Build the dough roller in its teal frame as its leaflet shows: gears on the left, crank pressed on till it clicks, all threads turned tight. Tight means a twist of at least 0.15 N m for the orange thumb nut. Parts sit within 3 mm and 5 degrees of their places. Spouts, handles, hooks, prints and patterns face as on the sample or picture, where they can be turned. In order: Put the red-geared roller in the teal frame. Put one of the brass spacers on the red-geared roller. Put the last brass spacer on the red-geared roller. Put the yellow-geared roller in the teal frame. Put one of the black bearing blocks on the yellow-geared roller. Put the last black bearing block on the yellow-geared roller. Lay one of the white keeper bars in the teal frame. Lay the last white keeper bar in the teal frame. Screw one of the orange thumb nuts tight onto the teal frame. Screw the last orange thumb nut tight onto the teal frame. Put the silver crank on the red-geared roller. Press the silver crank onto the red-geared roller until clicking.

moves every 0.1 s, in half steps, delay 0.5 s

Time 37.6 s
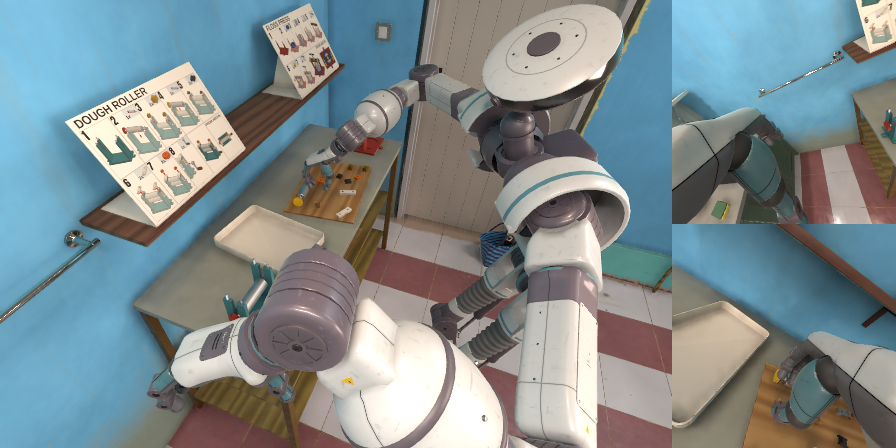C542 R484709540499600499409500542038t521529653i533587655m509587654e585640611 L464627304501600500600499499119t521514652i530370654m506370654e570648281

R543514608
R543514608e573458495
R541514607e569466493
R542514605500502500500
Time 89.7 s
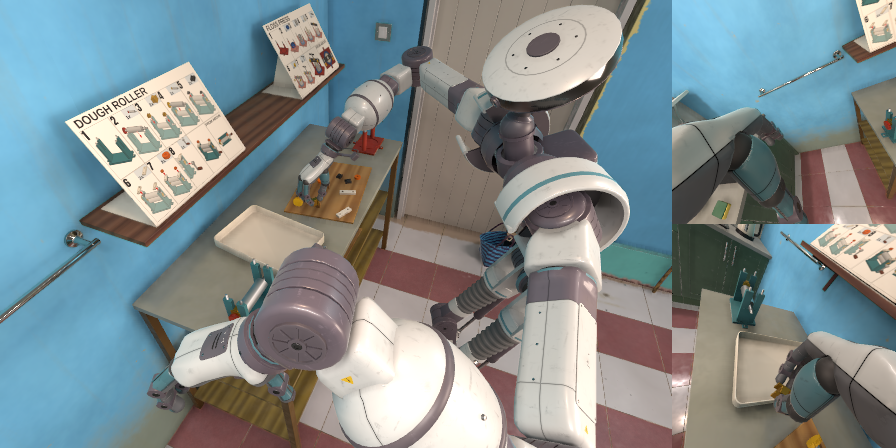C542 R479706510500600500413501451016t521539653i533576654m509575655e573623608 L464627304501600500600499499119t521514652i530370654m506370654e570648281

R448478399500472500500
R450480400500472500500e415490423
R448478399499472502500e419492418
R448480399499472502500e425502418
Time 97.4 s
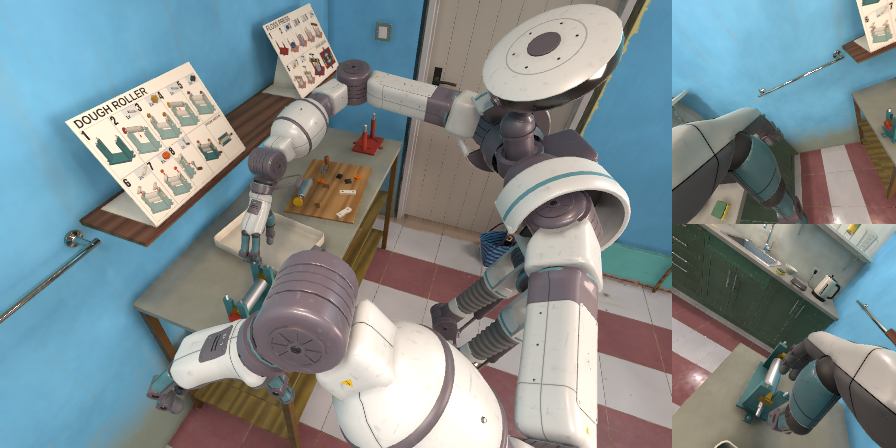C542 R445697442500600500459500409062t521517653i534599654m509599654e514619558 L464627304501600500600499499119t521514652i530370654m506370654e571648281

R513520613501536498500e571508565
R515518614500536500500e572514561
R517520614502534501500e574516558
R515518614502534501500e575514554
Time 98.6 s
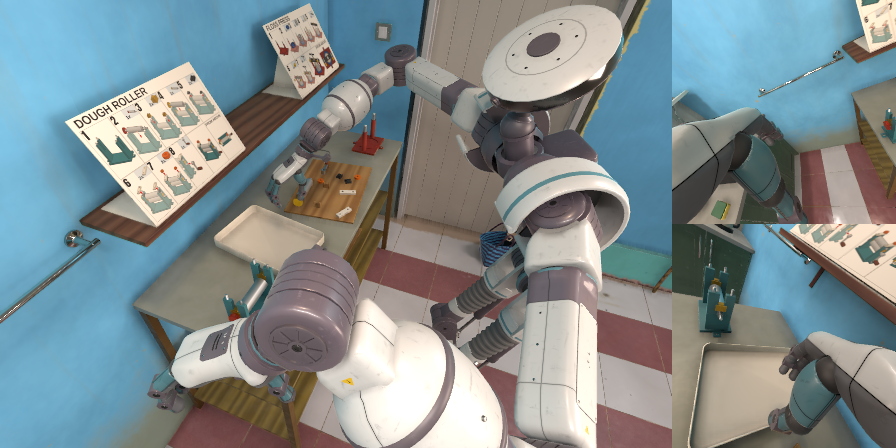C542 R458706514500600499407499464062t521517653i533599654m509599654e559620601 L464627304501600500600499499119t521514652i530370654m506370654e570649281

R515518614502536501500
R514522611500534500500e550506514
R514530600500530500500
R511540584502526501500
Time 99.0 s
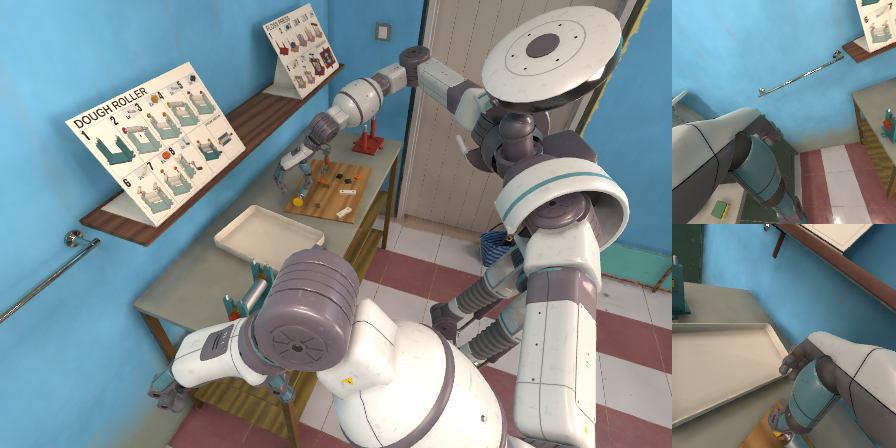C542 R461710538499600499401499489062t521517653i533599654m509599654e573623608 L464627304501600500600499499119t521514652i530370654m506370654e570649281

R509556558503518499500
R503558531503510499500
R500554511
R499542502500502500500
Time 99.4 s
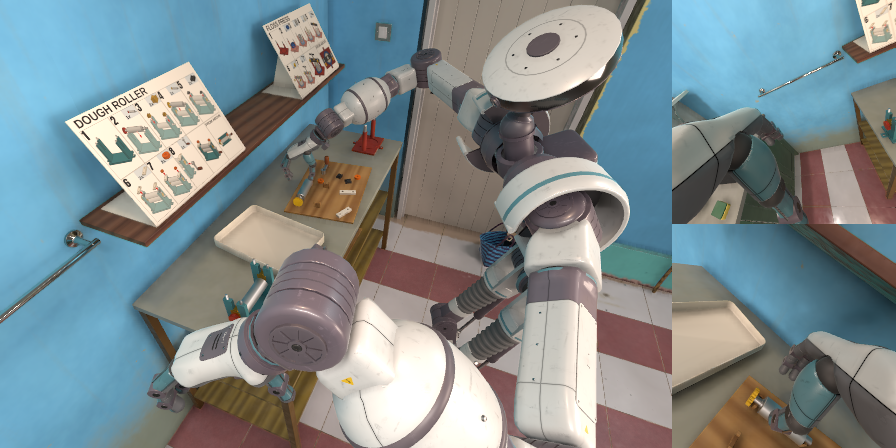C542 R464714561500600499401500514062t521517653i533599654m509599654e586626612 L464626304501600500600499499119t521514652i530370654m506370654e570649281

R500522500
hold
hold
hold
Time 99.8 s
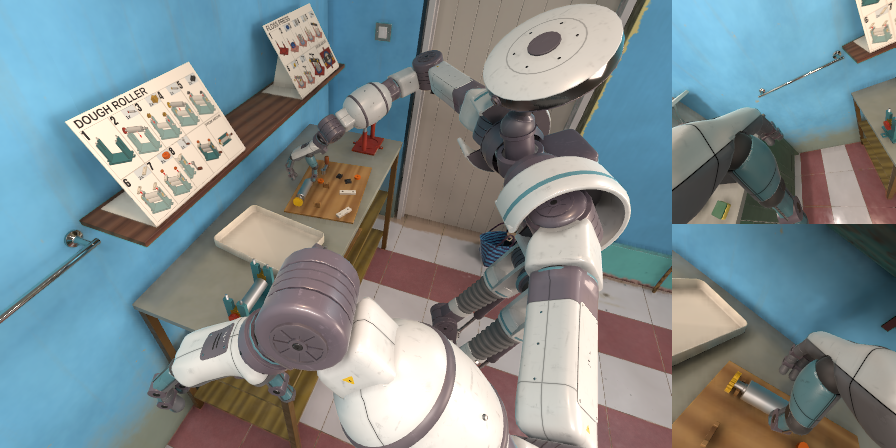C542 R465725572500600500403500526062t521517653i533599654m509599654e588628613 L464627304501600500600499499119t521514652i530370654m506370654e571648281

R500510500t500504500i500498500m500498500
R500522500t500507500i500495500m500495500
R500534500e486502497
R502538501502500501500t500505500i500496500m500495500e484502496
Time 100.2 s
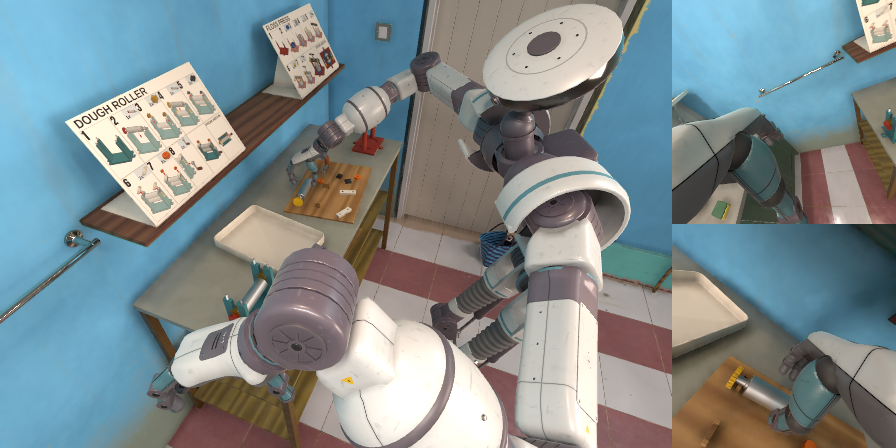C542 R465729572500600500404500526062t521517653i533599654m509599654e587630612 L464627304501600500600499499119t521514652i530370654m506370654e570648281

R502534501t500504500i500496500m500495500
R500528500i500496500m500495500
R500520500t500503500i500496500m500495500
R500512500t500504500i500496500m500495500
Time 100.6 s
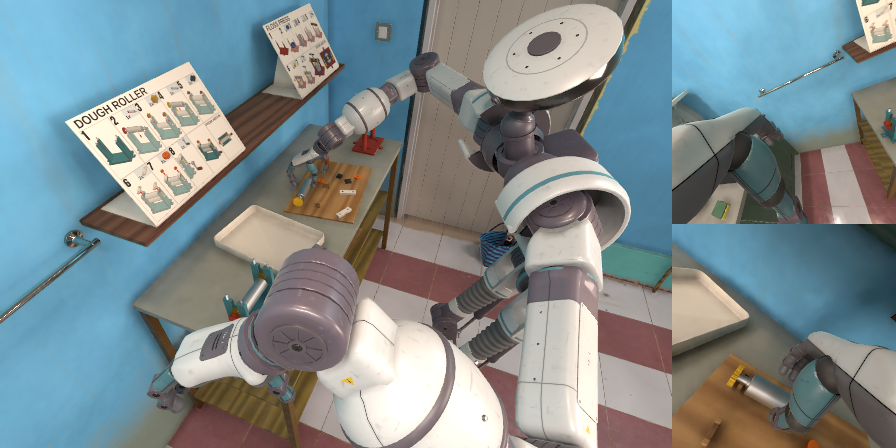C542 R465732572500600500403500526055t521521653i533596654m509596654e586630612 L464627304501600500600499499119t521514652i530370654m506370654e571648281

Rt500504500i500496500m500495500
Rt500504500i500496500m500495500
Rt500504500i500496500m501500500
Rt499500500i500496500m500501500
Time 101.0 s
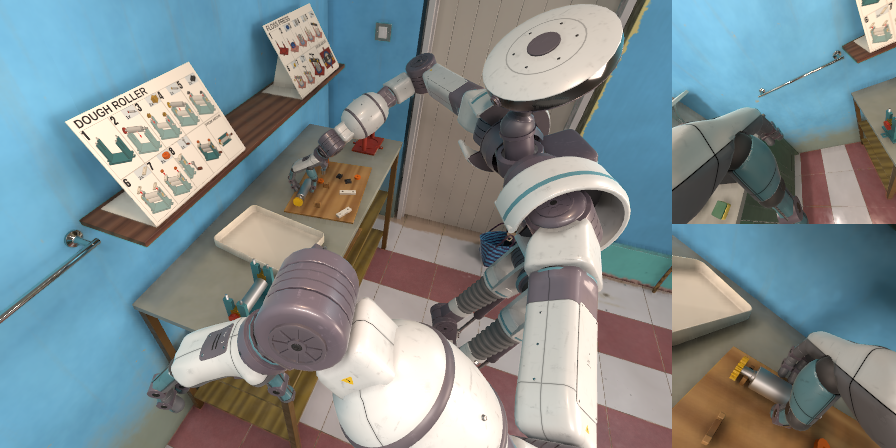C542 R466739572500600500403500526045t521525653i533591654m509590654e583631611 L464627304501600500600499499119t521514652i530370654m506370654e570648281

Rt500501500i500501501m500499500
Rt501510498i500497499m500493498
Rt502522495i499491498m500489497
Rt503529491i499486496m499486495
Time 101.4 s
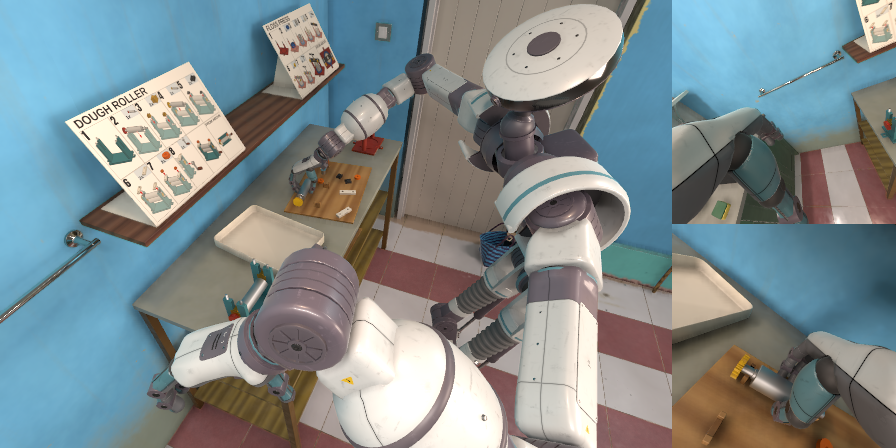C542 R465740572500600501403499526037t522529654i533586654m509586655e583631611 L464627304501600500600499499119t521514652i530370654m506370654e570648281

hold
Rt502528492i498486497m499485495
hold
hold
Ri499486496
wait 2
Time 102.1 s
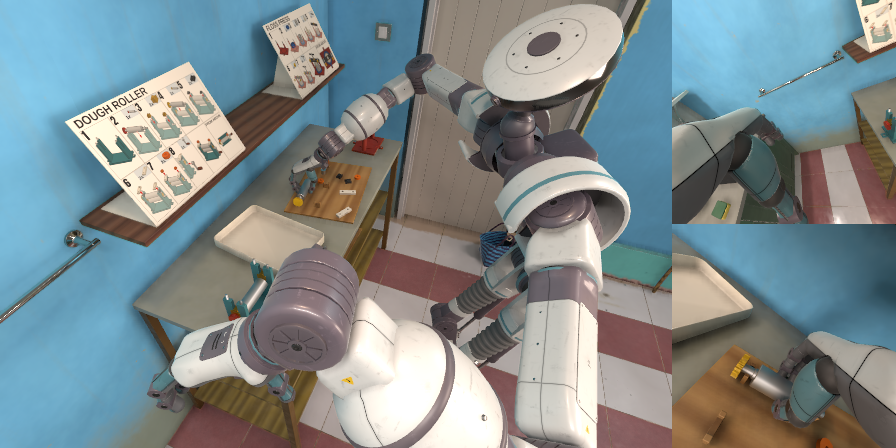C542 R466740572500600501403499526033t522532653i534585654m509585654e583631611 L464627304501600500600499499119t521514652i530370654m506370654e570648281

R500480500
R501458498
R499436493
R500428483
R497434454
R493446422500502500500e469484492
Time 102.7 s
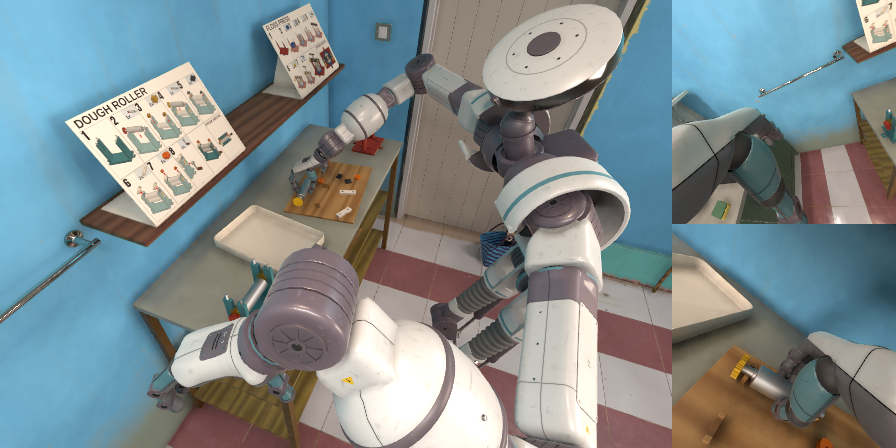C542 R466739572500600501403500526033t522532653i534584655m509585655e583631611 L464627304501600500600499499119t521514652i530370654m506370654e570648281

R487458398e446484485
R486462391500502500500e435488478
R486464389e429490474
R488464390500502500500e424488469
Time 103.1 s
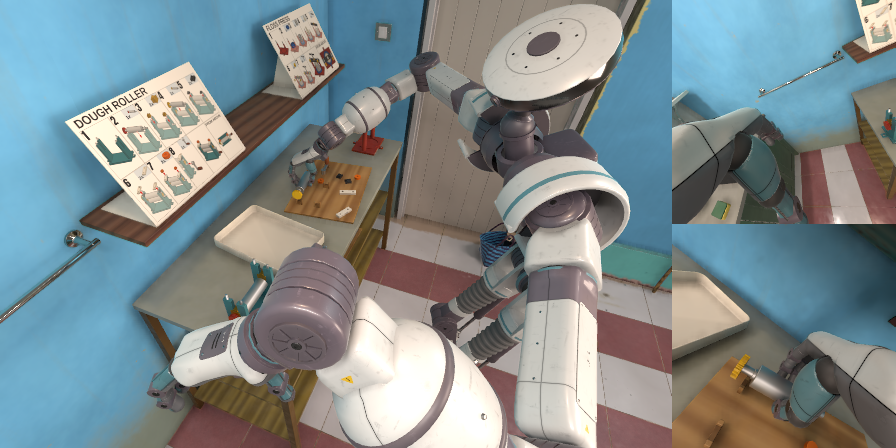C542 R465727570499600500404499526033t522532653i534584654m509585655e586630612 L464627304501600500600499499119t521514652i530370654m506370654e570648281

R491464389500502500500e423490467
R489464388498502499500e421490462
R489466388499502497500e417488456
R488464390500502500500e416484451
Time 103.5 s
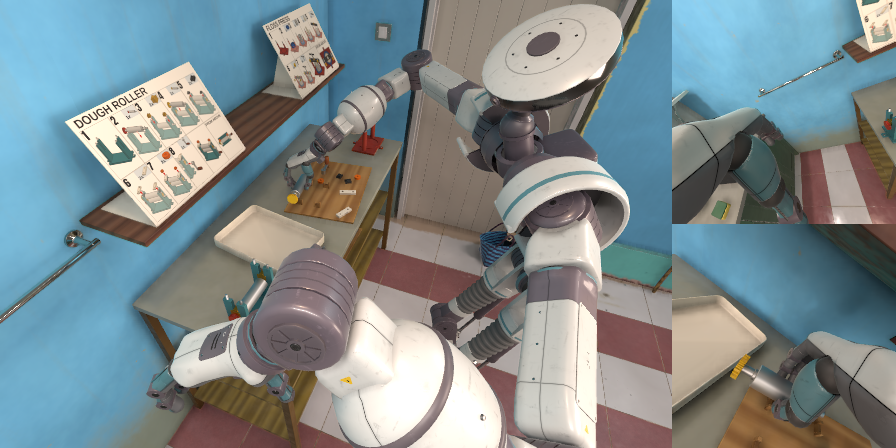C542 R463719549499600500404499528033t522531653i534584654m509585655e577627610 L464627304501600500600499499119t521514652i530370654m506370654e570648281

R488464390500502500500e416482447
R488466390500502500500e414482440
R487462387500502500500e415482433
R489462388500502500500e420482431
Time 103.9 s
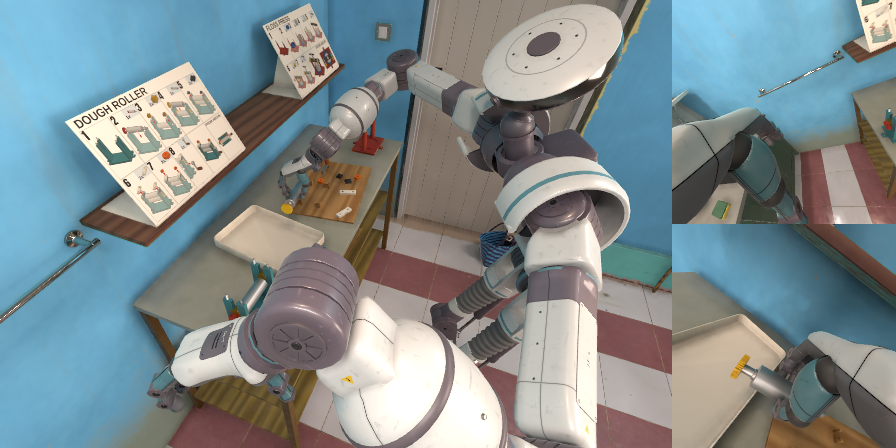C542 R461712526499600500404499530033t522531653i534584654m509585655e562625603 L464627304501600500600499499119t521514652i530370654m506370654e570648281

R490466390500502500500e422482426
R488466390500502500500e424482420
R485468388500502500500e425484414
R480468389500502500500e429486409
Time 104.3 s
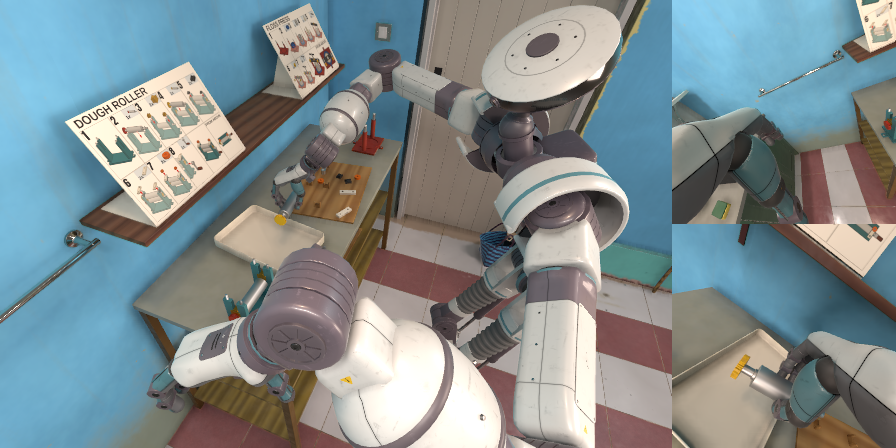C542 R458705502499600501405499531033t522531653i534584654m509585655e544621592 L464627304501600500600499499119t521514652i530370654m506370654e570649281

R478476390500502500500e432492406
R471480389e437490399
R466492392500502500500e440500396
R460492391499504502500e447502395
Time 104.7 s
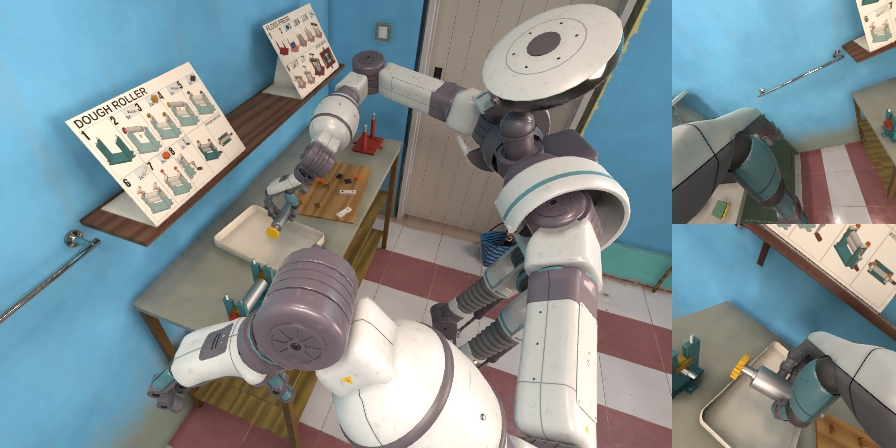C542 R456699479499600501406499533033t522531653i534584654m509585655e527618576 L464627304501600500600499499119t521514652i530370654m506370654e570648281

R459500393e453506393
R457496392497502501500e459506393
R459498397e466508398
R462500407499502502500e472508403
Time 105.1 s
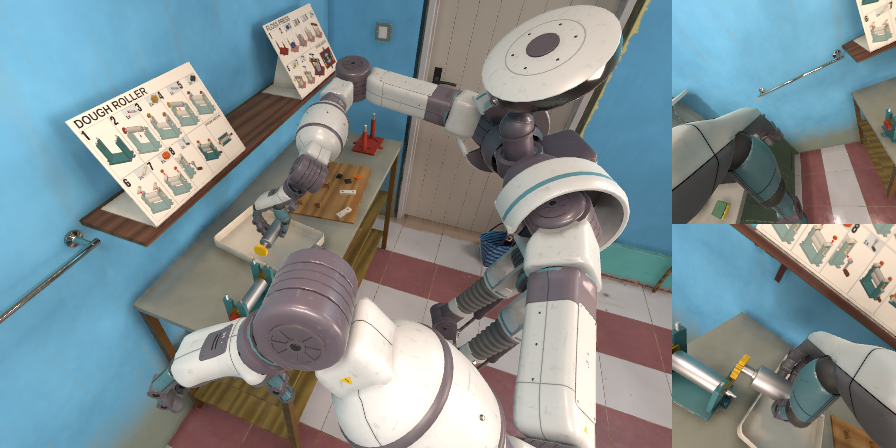C542 R450695456500600501406500534033t522531653i534584654m509585655e513616556 L464627304501600500600499499119t521514652i530370654m506370654e570649281

R472514431e482516428
R485530457t503528492e489524452
R493538484e494524478
R496532499e499518493
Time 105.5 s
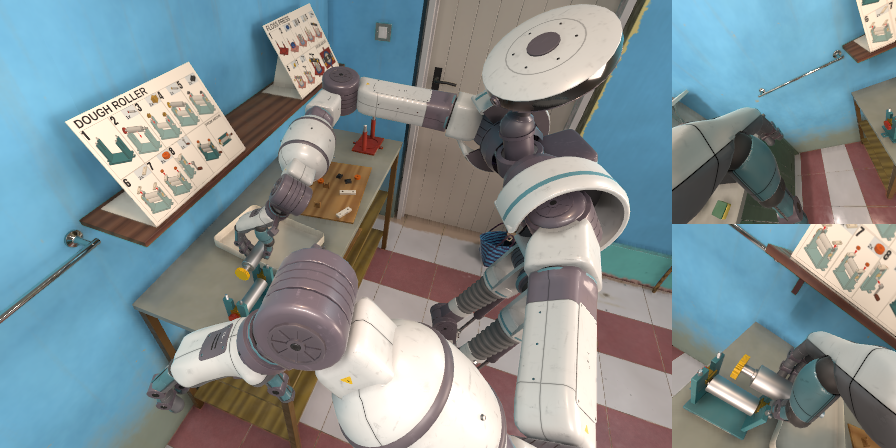C542 R441695433500600501407500536033t522531653i534584654m509585655e503617533 L464627304501600500600499499119t521514652i530370654m506370654e570648281

R500528504e499518502
R501512503e500508500
R502506501e500504500
R500500500e500498500
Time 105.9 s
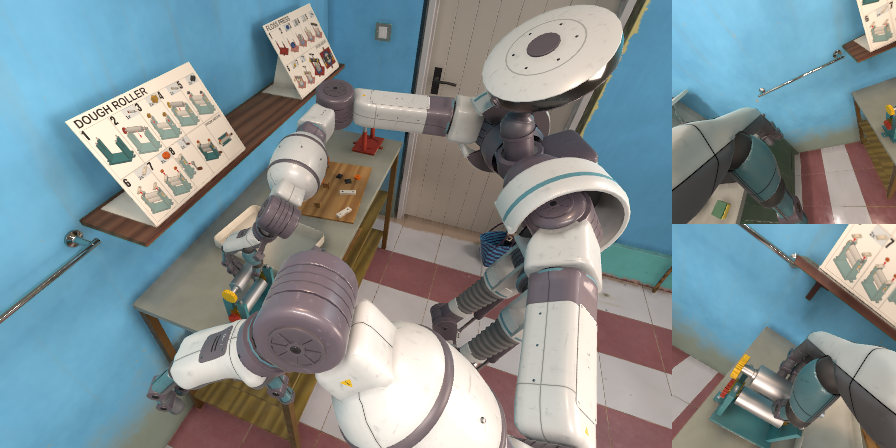C542 R436699419500600501407500537033t522531653i534584654m509585655e498620517 L464627304501600500600499499119t521514652i530370654m506370654e570648281

hold
hold
hold
hold
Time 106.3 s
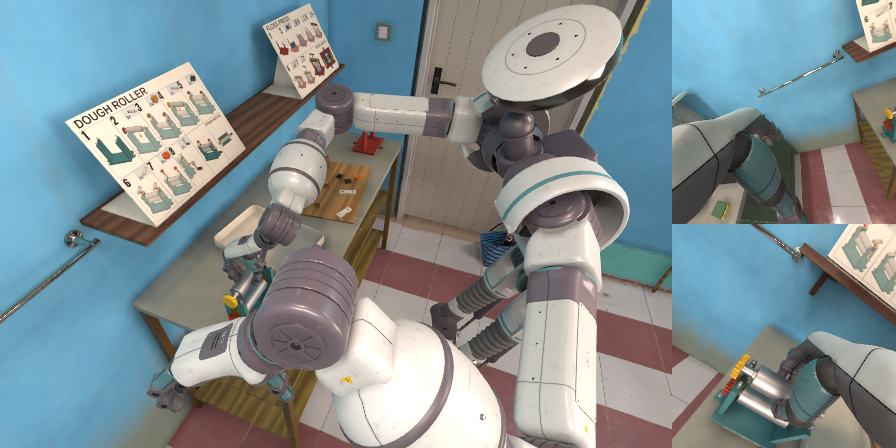C542 R436705420500600501407499537033t522531653i534584654m509585655e498624516 L464627304501600500600499499119t521514652i530370654m506370654e570648281

hold
R500500500500502500500
R500504500
R500508500501502498500
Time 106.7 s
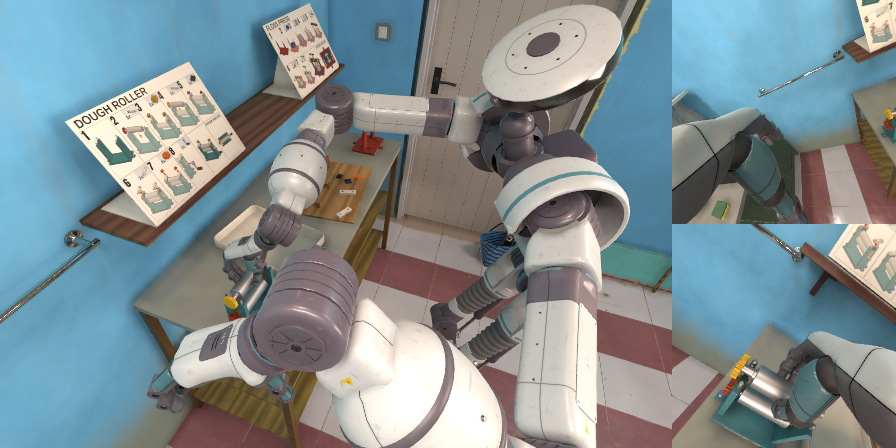C542 R436705420499600501407499537033t522531653i534584654m509585655e498624516 L464627304501600500600499499119t521514652i530370654m506370654e570648281

R500508500
R500506500
R503506499
R503506499
R502508501
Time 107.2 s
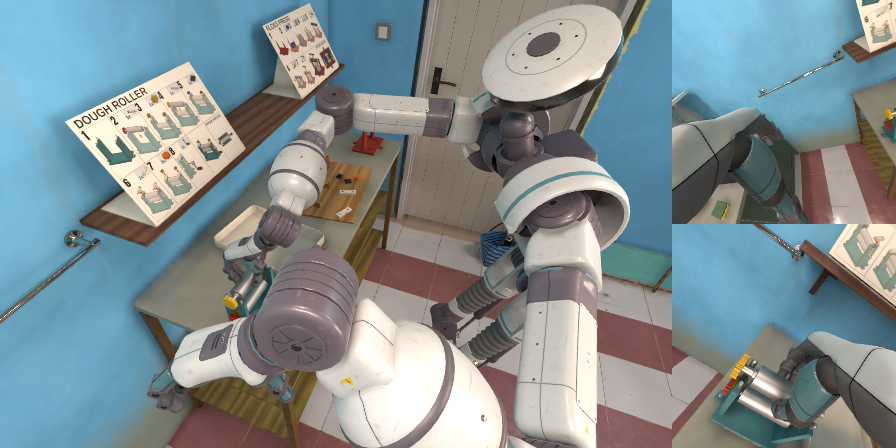C542 R436706420500600501408499538033t522531653i534584654m509585655e498624515 L464627304501600500600499499119t521514652i530370654m506370654e570648281

R500508500
R500508500
R500506500
R502506501
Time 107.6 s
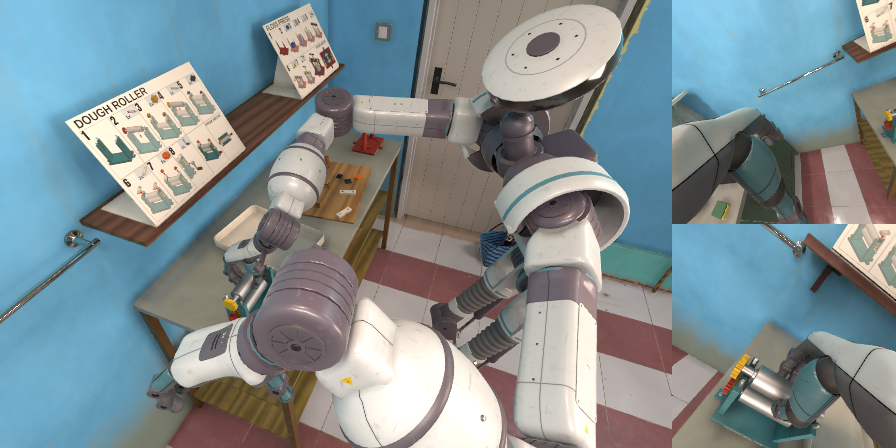C542 R436708420500600501408500538033t522531653i534584654m509585655e498626515 L464627304501600500600499499119t521514652i530370654m506370654e570648281

R502506501
R502508501
R500506500
R500508500e500500496
